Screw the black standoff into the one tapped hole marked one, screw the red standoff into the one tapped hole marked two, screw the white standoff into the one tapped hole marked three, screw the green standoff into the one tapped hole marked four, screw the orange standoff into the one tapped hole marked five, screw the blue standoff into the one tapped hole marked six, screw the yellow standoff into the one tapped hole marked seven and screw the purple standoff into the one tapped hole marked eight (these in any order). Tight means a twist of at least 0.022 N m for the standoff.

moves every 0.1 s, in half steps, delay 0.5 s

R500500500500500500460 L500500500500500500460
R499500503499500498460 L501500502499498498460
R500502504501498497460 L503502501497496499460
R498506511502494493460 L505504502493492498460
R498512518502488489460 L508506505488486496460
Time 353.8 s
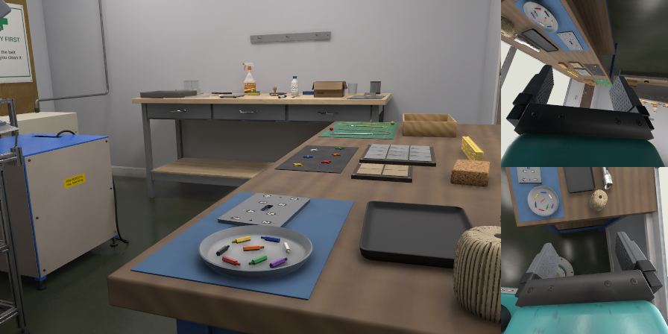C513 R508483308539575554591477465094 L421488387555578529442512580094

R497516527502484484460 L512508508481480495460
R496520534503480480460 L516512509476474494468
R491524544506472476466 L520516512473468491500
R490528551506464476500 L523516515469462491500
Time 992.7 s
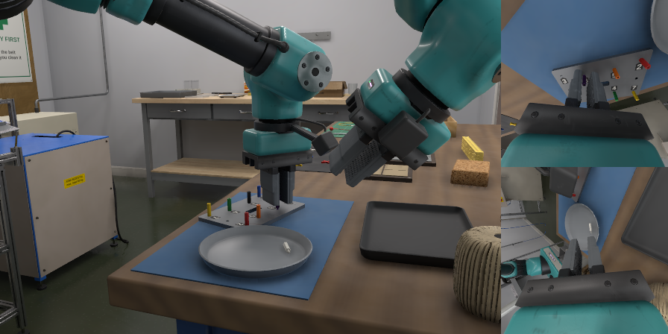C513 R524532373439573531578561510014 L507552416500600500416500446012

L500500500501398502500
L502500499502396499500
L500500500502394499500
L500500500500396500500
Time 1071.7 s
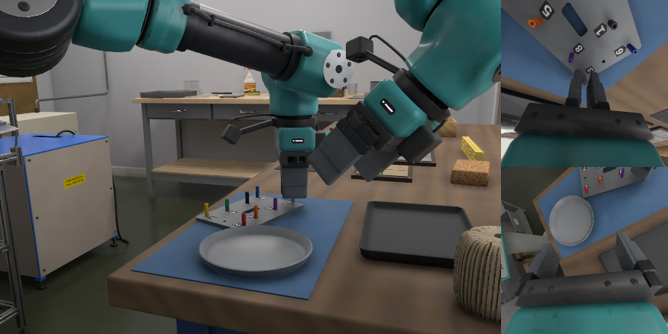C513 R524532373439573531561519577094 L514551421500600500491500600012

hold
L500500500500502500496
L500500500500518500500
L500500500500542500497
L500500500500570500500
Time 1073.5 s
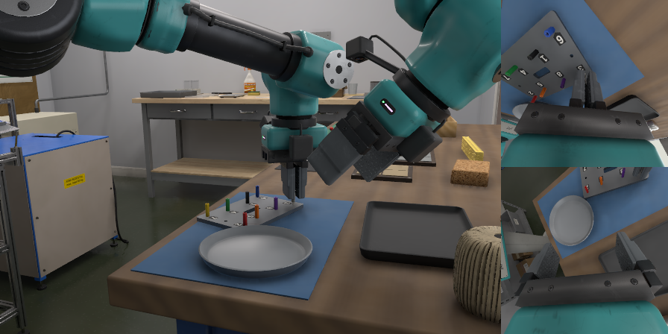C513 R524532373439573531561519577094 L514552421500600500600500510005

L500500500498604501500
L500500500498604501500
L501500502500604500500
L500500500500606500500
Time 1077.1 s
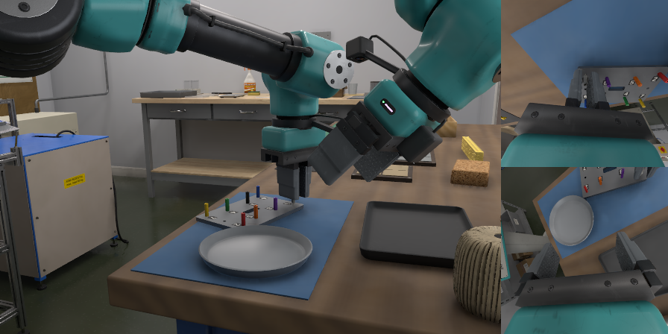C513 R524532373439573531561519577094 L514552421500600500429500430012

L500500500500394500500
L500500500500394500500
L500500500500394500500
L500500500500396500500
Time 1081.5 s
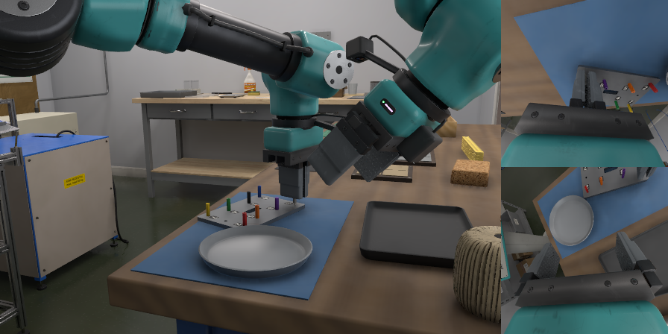C513 R524532373439573531561519577094 L514552421500600501436501423004

L498500501500598500500
L500500500500578500500
L500500500501550502500
L500500500500526500500
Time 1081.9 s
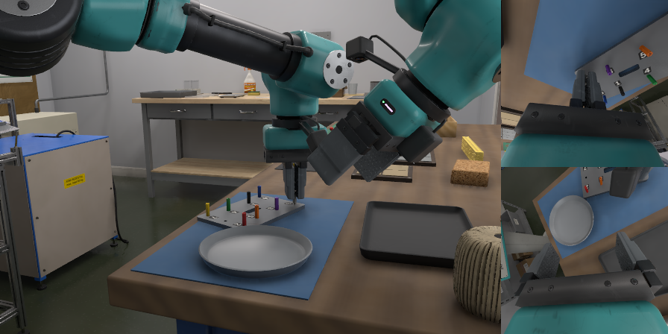C513 R524532373439573531561519577094 L514552421501600500400501503004

hold
hold
L500500500501496502510
L500500500500480500508
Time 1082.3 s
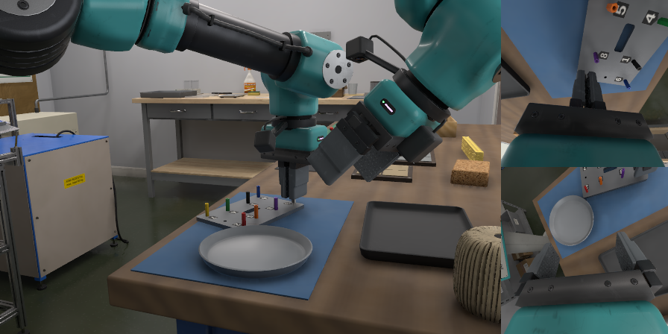C513 R524532373439573531561519577094 L514552421501600500426500567004

L500500500500460500500
L500500500500430500500
L500502500500408500500
L500500500500398500500
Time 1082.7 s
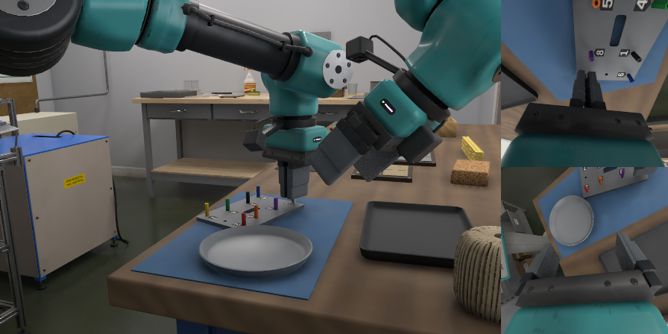C513 R524532373439573531561519577094 L514552421501600500434500575004

L500500500500396500500
L500500500500394500500
L500500500500396500500
L500500500500394500500
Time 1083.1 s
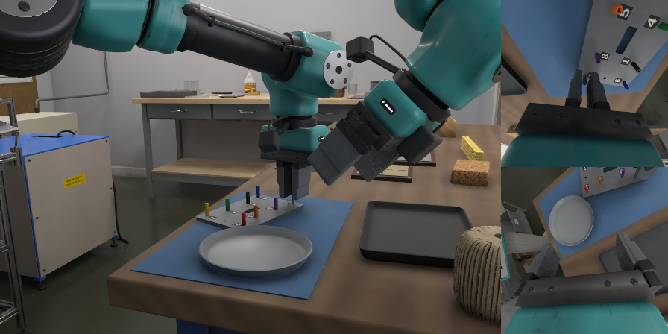C513 R524532373439573531561519577094 L514552421500600500419500559012

L500500500500396500500
L500500500500396500500
L500500500500394500500
L500500500500394500500
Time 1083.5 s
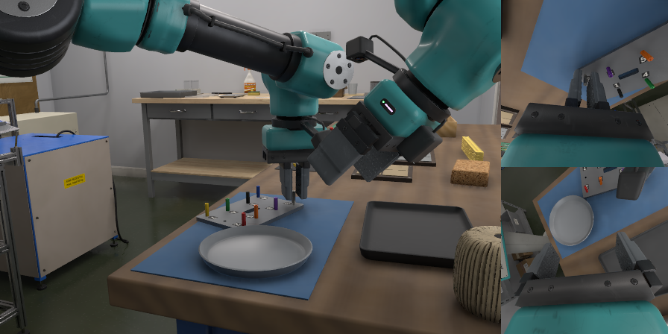C513 R524532373439573531561519577094 L514552421500600500403501476012

L500500500500396500500
L500500500500394500500
L500500500500396500500
L500500500500396500500
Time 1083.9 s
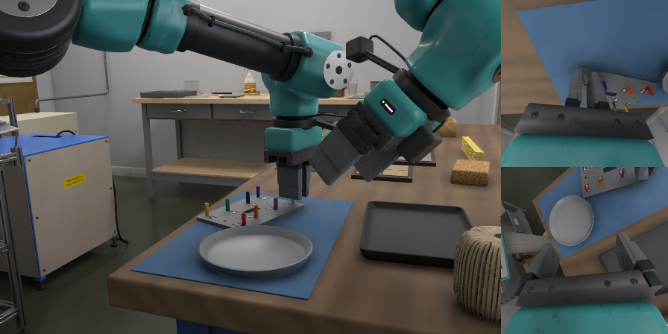C513 R524532373439573531561519577094 L514552421500600500441501419012

L500500500500394500500
L500500500500396500500
L500500500500398500500
L500500500500396500500
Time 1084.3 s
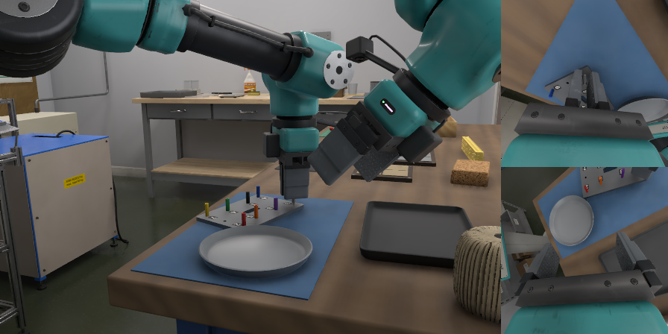C513 R524532373439573531561519577094 L514552421500600501518500402012

L500500500500394500500
L500500500500394500500
L500500500500394500500
L500500500500394500500
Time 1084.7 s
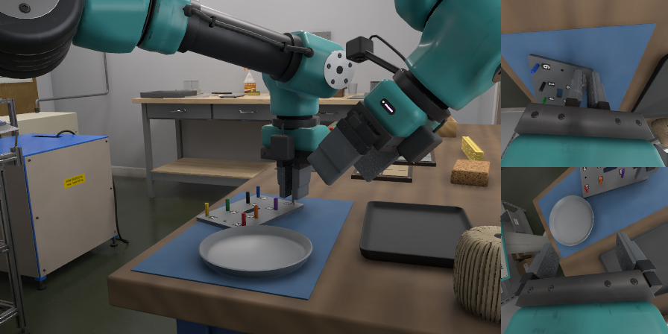C513 R524532373439573531561519577094 L514552421500600500588500452012

L500500500502394499500
L500500500502394499500
L500500500500394500500
L500500500500398500500
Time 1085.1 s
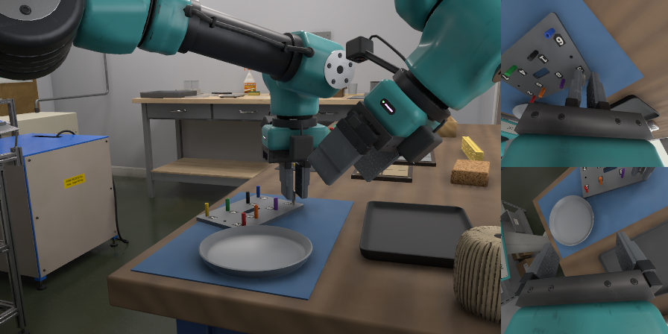C513 R524532373439573531561519577094 L514552421500600500598500519012

L500500500500414500500
L500500500500438500496
L500502500500478500500
L500500500500520500497
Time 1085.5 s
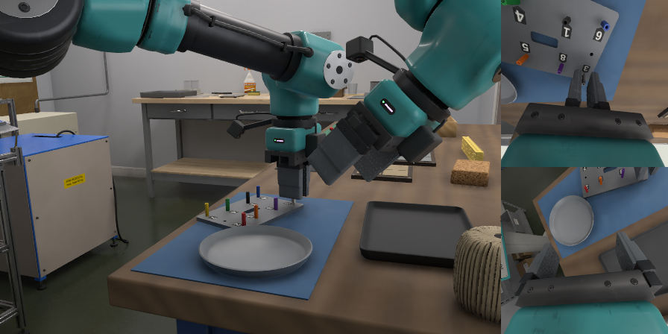C513 R524532373439573531561519577094 L514552421500600500545499589012

L500500500500558500497
L500500500500588500500
L500500500500600500500
L500500500500606500500
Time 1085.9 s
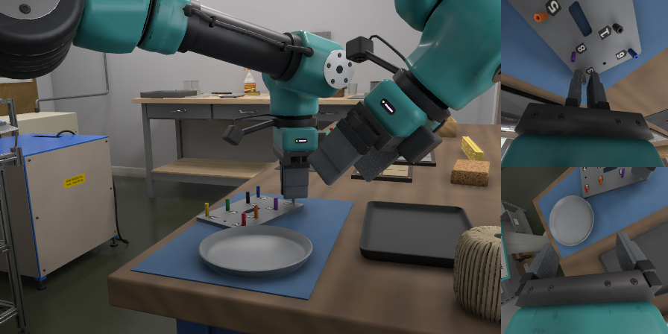C513 R524532373439573531561519577094 L514552421500600500483500599010

L500500500500604500504
L500500500500604500500
L500500500500606500500
L501500502500604500500
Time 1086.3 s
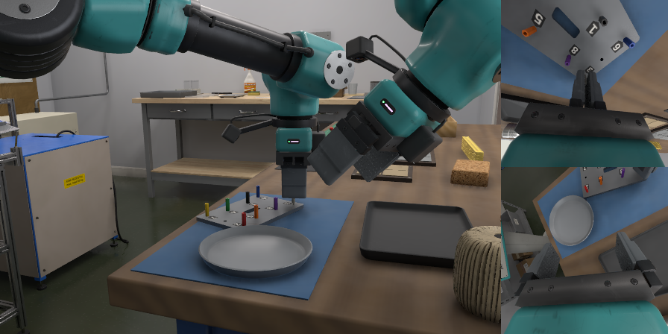C513 R524532373439573531561519577094 L514552421500600500521500598005

L501500502500606500500
L500500500500606500500
L500500500500604500500
L500500500500604500500
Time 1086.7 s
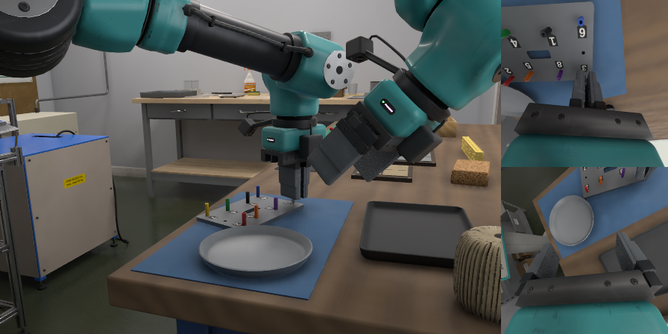C513 R524532373439573531561519577094 L514552421500600500579500561005

L500500500500604500500
L500500500500604500500
L500500500500606500500
L500500500500606500500
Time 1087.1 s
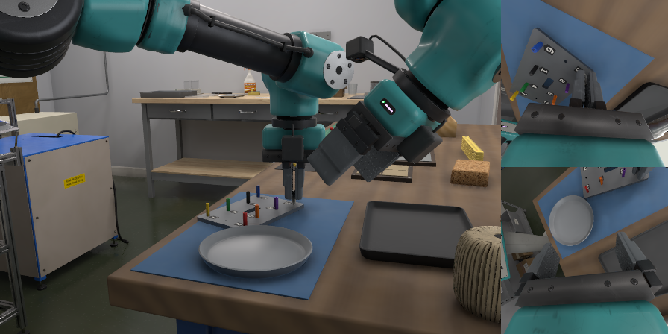C513 R524532373439573531561519577094 L514552421500600500599500486005

L502500499500604500500
L502500499500606500500
L500500500500604500500
L500500500500604500500
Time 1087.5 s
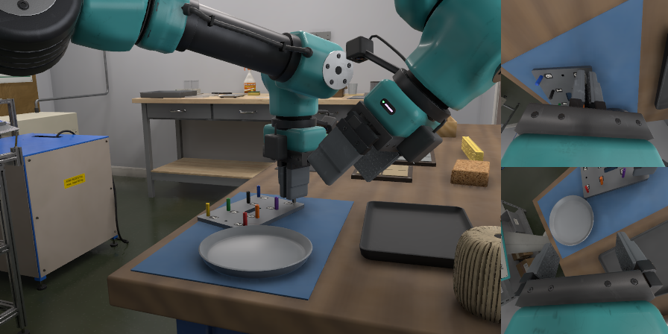C513 R524532373439573531561519577094 L514552421500600501552500414005

L500500500500604500500
L500500500500604500500
L500500500500606500500
L500500500500604500500
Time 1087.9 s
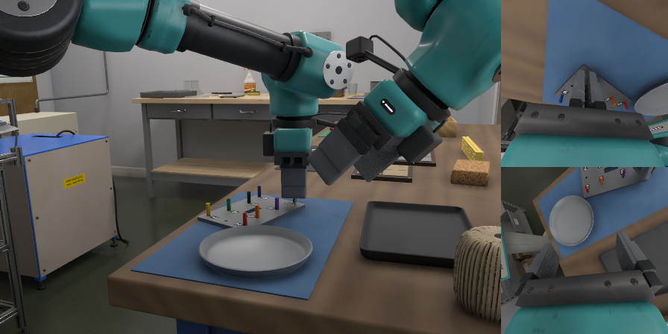C513 R524532373439573531561519577094 L514552421501600500474500404005

L499500498500606500500
L497500499500604500500
L498500501500606500500
L500500500500592500500
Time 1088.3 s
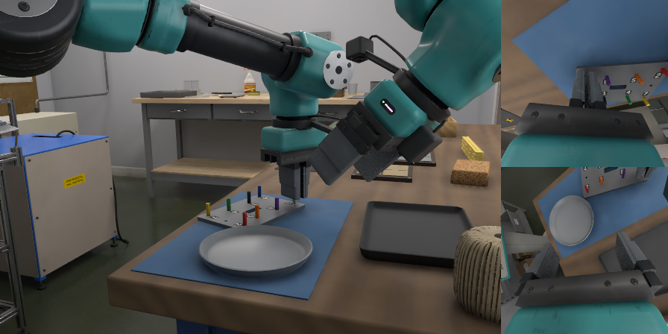C513 R524532373439573531561519577094 L514552421501600500413501452005

L500500500500570500500
L500500500500544500500
L500500500500520500500
hold
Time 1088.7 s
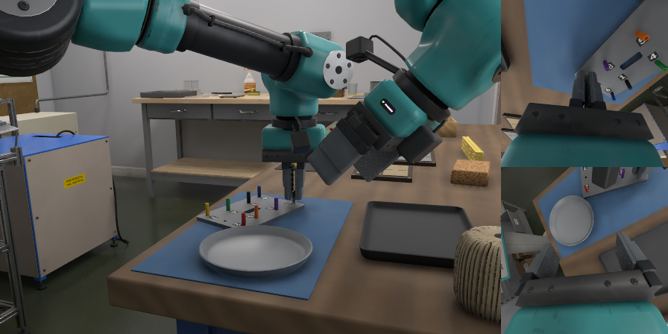C513 R524532373439573531561519577094 L514552421501600500402501519005

hold
L500500500500480500510
L500500500500458500507
L500500500500430500500
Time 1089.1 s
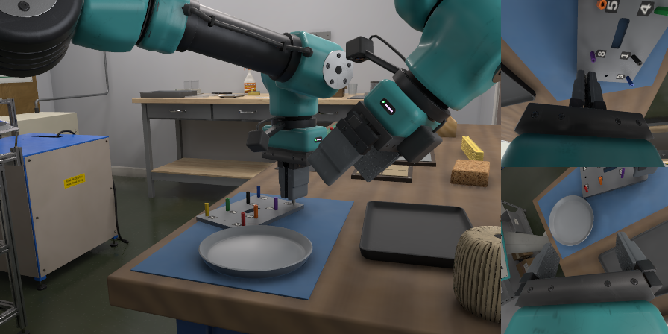C513 R524532373439573531561519577094 L514552421501600500431500572005

L500500500501406502500
L500500500501398502500
L500500500500396500500
L500500500500396500500
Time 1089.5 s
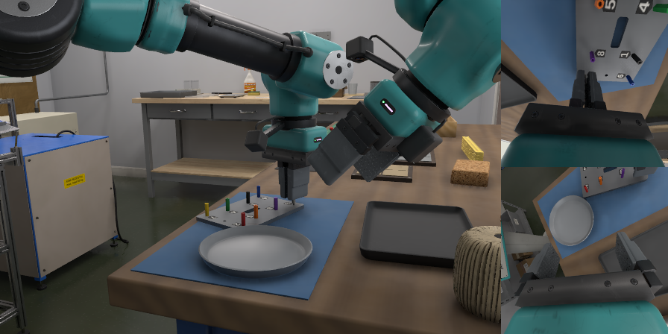C513 R524532373439573531561519577094 L514552421501600500430500571006

L500500500500396500500
L500500500500396500500
L500500500500396500500
L500500500500394500500
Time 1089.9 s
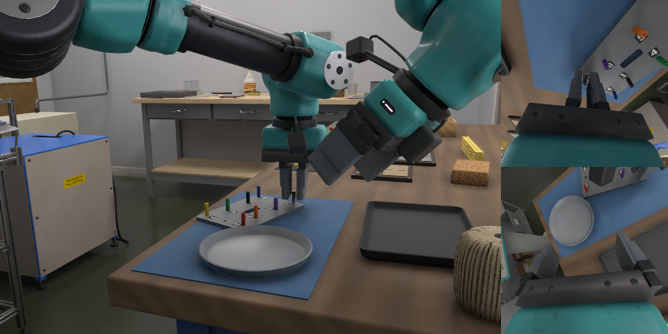C513 R524532373439573531561519577094 L514552421500600500401500514012

L500500500500396500500
L500500500500394500500
L500500500500394500500
L500500500500396500500
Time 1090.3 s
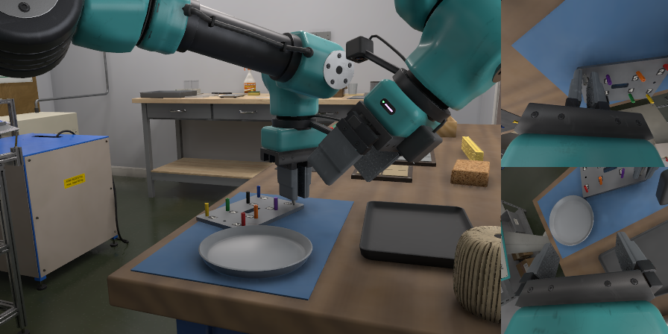C513 R524532373439573531561519577094 L514552421500600500420500440012

L500500500500394500500
L500500500500396500500
L500500500500394500500
L500500500500396500500
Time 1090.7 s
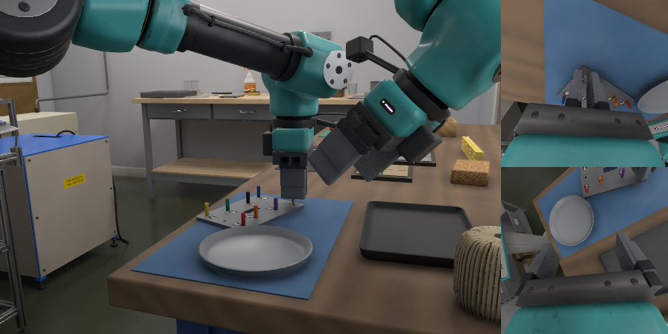C513 R524532373439573531561519577094 L514552421500600500488500401012

L500500500500398500500
L500500500500396500500
L500500500500394500500
L500500500500394500500
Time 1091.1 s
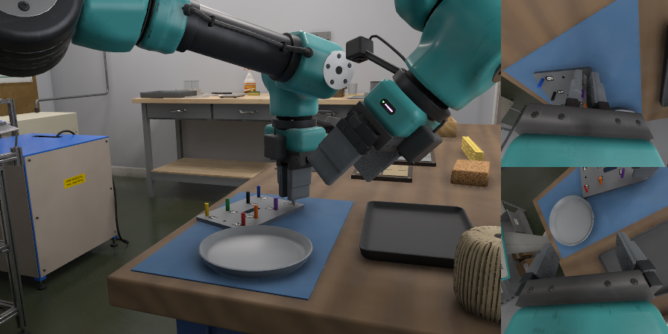C513 R524532373439573531561519577094 L514552421500600500563500422012

L500500500500396500500
L500500500500394500500
L500500500500396500500
L500500500500394500500
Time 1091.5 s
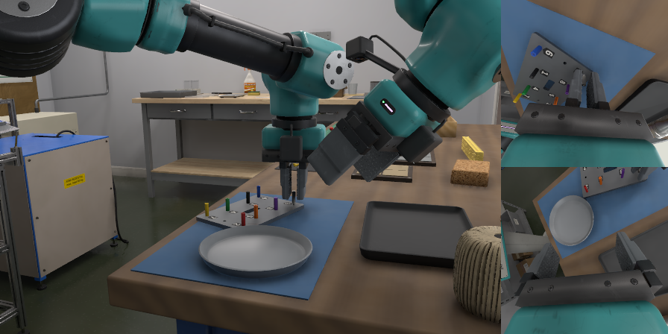C513 R524532373439573531561519577094 L514552421500600500599500490012

L500500500500396500500
L500500500500396500500
L500500500500414500500
L500500500500438500497
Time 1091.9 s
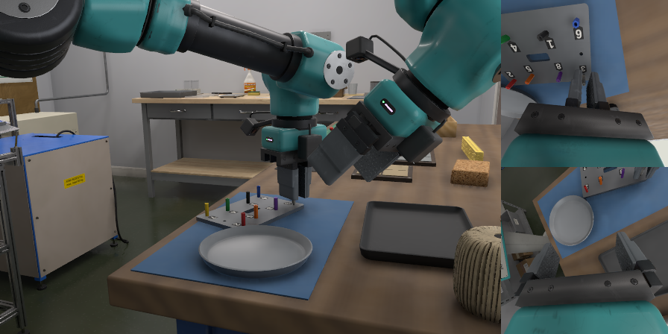C513 R524532373439573531561519577094 L514552421500600500583500556012

L500500500500478500497
L500500500500520500497
L500500500500560500497
L500500500500588500500
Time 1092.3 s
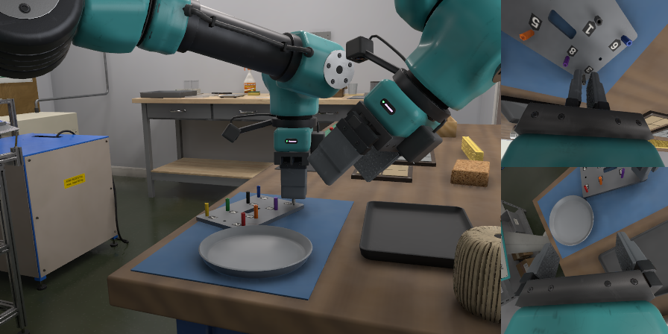C513 R524532373439573531561519577094 L514552421500600500518500598012

L500500500500600500500
L500502500500606500497
L501502502500606500500
L501500502500604500500
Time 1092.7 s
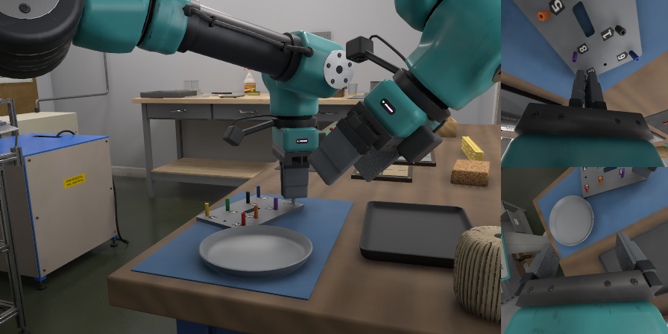C513 R524532373439573531561519577094 L514552421500600500489500599006

L500500500500604500504
L500500500499604498500
L500500500499604498500
L500500500500604500500
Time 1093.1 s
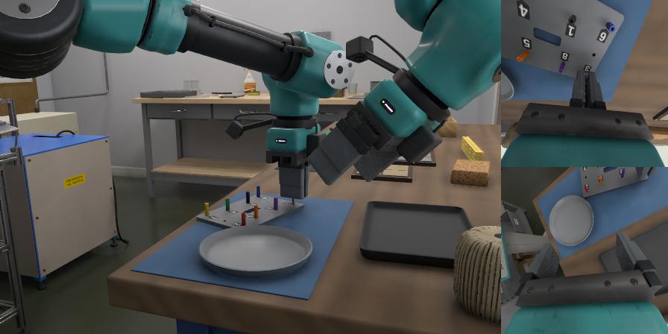C513 R524532373439573531561519577094 L514552421500600500558500582004

L500502500500604500500
L500500500500606500500
L500500500500606500500
L500500500500604500500
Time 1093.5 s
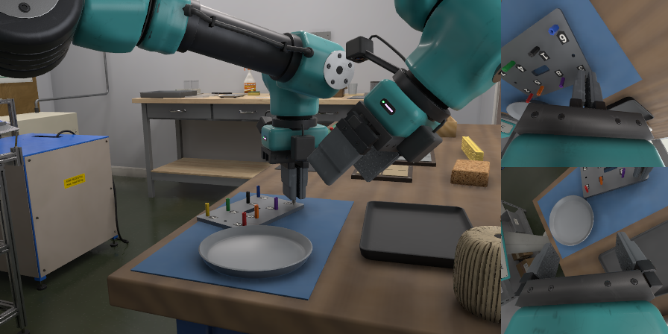C513 R524532373439573531561519577094 L514552421500600500599500516004

L500500500500604500500
L502500499500604500500
L502502499500606500500
L500502500500604500500
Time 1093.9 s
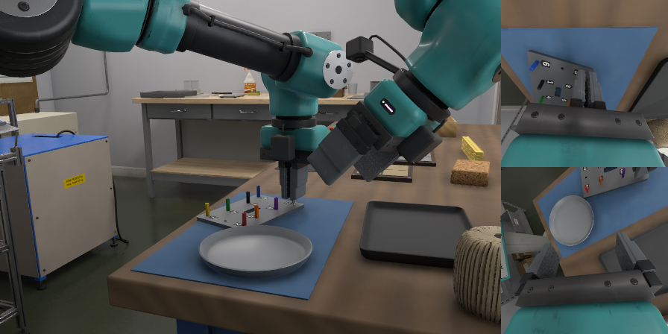C513 R524532373439573531561519577094 L514552421500600500580500440004

L500500500500604500500
L500500500500606500500
L500500500500606500500
L500500500500604500500
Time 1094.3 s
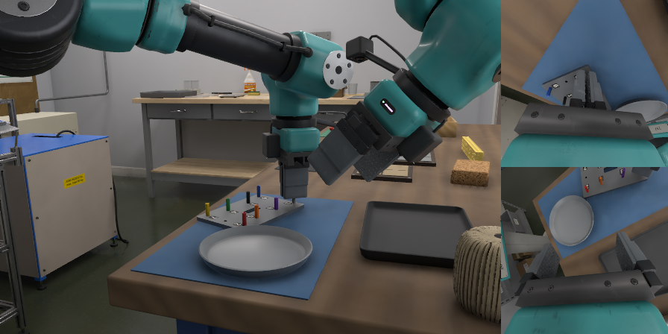C513 R524532373439573531561519577094 L514552421500600500514500401004

L500502500500604500500
L500502500500604500500
L500500500500606500500
L500500500500606500500
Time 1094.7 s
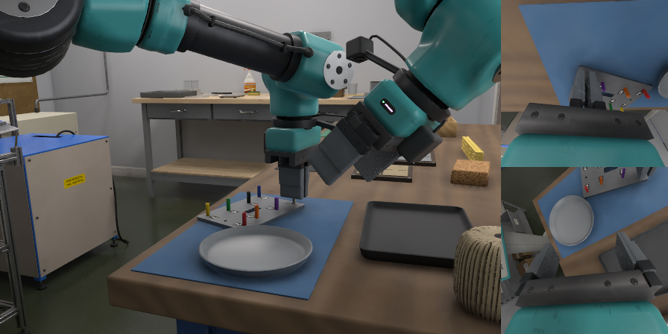C513 R524532373439573531561519577094 L514552421500600500438500421004

L500500500500606500500
L498500501500594500500
L498502501500568500500
L500502500500542500500
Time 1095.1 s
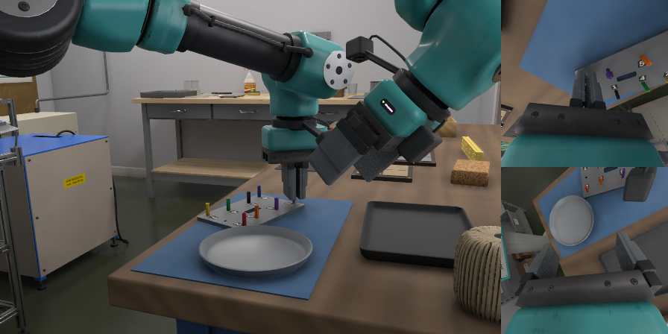C513 R524532373439573531561519577094 L514552421500600501401501488004

L500500500501520502500
hold
hold
L500502500500480500510
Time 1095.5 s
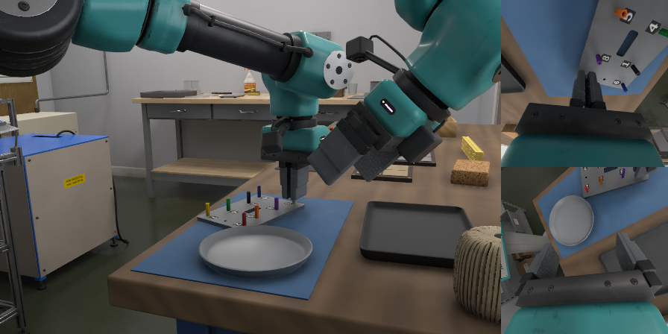C513 R524532373439573531561519577094 L514552421501600500421500561004

L500500500500456500508
L500500500500430500500
L500500500500408500500
L500500500500398500500
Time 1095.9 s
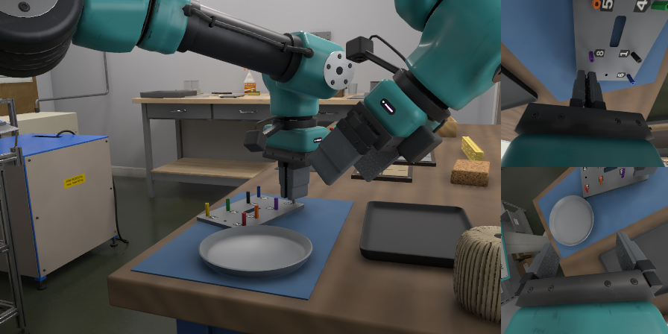C513 R524532373439573531561519577094 L514552421500600501434500575004

L500500500500396500500
L500500500500396500500
L500500500500394500500
L500500500500396500500
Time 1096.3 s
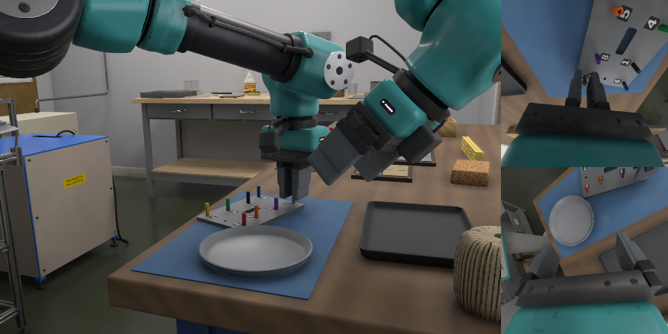C513 R524532373439573531561519577094 L514552421500600501414500551012

L500500500500396500500
L500500500500396500500
L500500500500398500500
L500500500500394500500
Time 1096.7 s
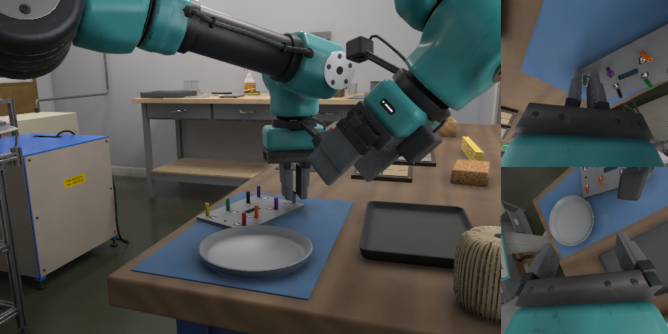C513 R524532373439573531561519577094 L514552421500600500403500475012

L500500500500394500500
L500500500500394500500
L500500500500394500500
L499500498500394500500
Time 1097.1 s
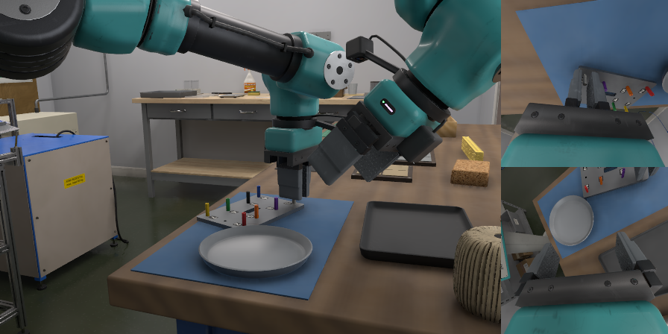C513 R524532373439573531561519577094 L514552421500600500441500419012

L499500498500396500500
L500500500500394500500
L501500502500396500500
L500500500500396500500
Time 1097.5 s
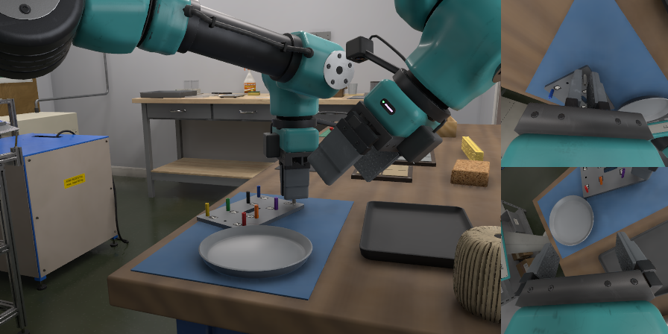C513 R524532373439573531561519577094 L514552421500600500526500404012

L500500500500396500500
L500500500500394500500
L500502500500396500500
L500500500500396500500
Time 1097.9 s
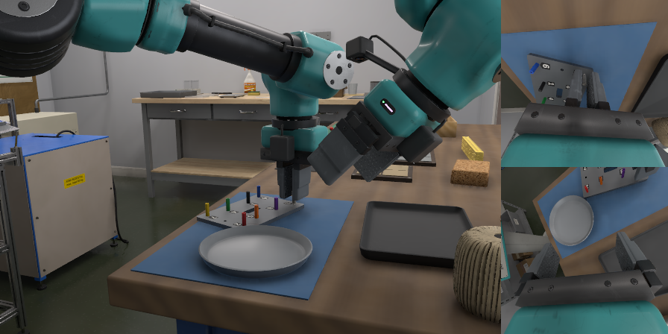C513 R524532373439573531561519577094 L514552421500600500588500452012

L500500500500396500500
L500500500500396500500
L500500500500396500500
L500500500500396500500
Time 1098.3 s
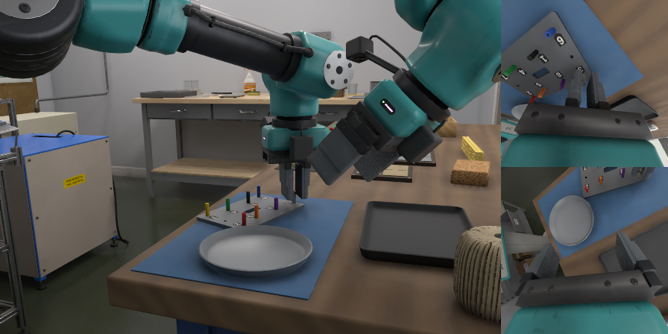C513 R524532373439573531561519577094 L514552421500600500596500530012

L500500500500412500500
L500500500500440500496
L500500500500480500500
L500500500500520500500
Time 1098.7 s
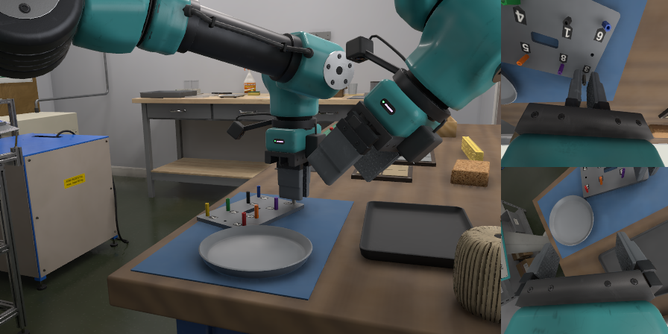C513 R524532373439573531561519577094 L514552421500600500546500589012

L500500500500558500497
L500500500500588500500
L500500500500602500500
L500500500500604500500
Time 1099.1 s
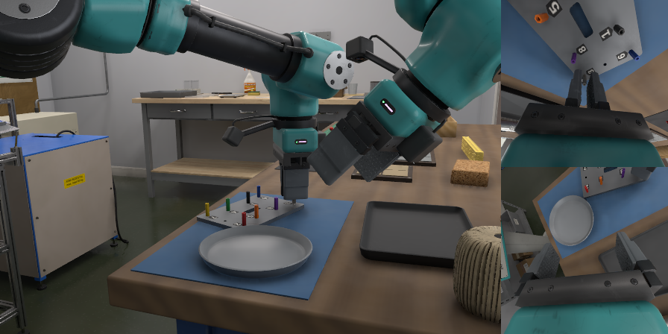C513 R524532373439573531561519577094 L514552421500600500488500599012

L500500500500604500500
L500500500500606500504
L500500500500604500500
L500500500500604500500
